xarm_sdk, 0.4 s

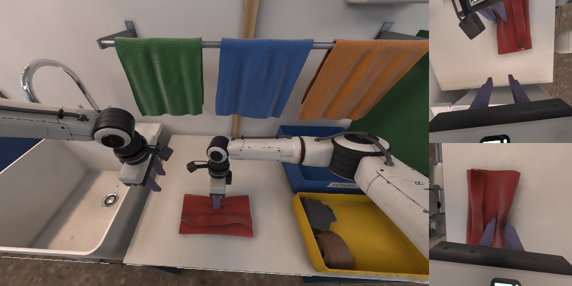R 383 -10 801, -17 2 -98, 98 -5 -17, 26. L 402 187 926, 14 -1 -99, -99 5 -14, 46. Base. Head 0 45. Camera 151 0 1357, 71 0 -71, 0 -100 0
right.set_servo_cartesian([383.4, -9.6, 800.7, -170.0, -0.4, 86.9])
right.set_gripper_position(174)
left.set_servo_cartesian([402.4, 187.0, 926.3, -172.0, -0.2, -93.2])
left.set_gripper_position(303)
base.move(0.0, 0.0, 0.0)
head.move(0.0, 45.1)

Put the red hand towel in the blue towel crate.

right.set_servo_cartesian([380.3, -9.6, 801.0, -170.0, -0.1, 86.9])
right.set_gripper_position(124)
base.move(-0.1, 0.0, 0.0)
head.move(0.1, 45.1)
